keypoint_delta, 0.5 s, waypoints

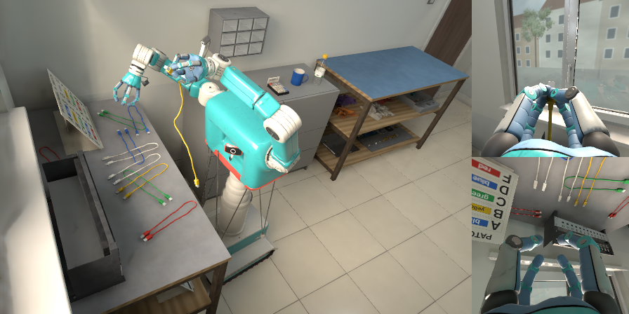R -359 837 1232, -33 82 -47, 26 -40 -88, 35, tips 0 -24 123, 24 0 123, 0 24 123, -24 0 123. L -111 473 892, -61 -27 -74, -42 -69 59, 3, tips 0 2 120, 6 0 123, 0 -14 121, -16 0 122. Base. Camera 1164, 10 66 75, 99 -14 0

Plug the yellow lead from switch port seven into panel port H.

R500500500499502504501498496t500500499i500500500m500500500r500500500 L500500500502503497498497503t500486490i473500478m500524484r526500483
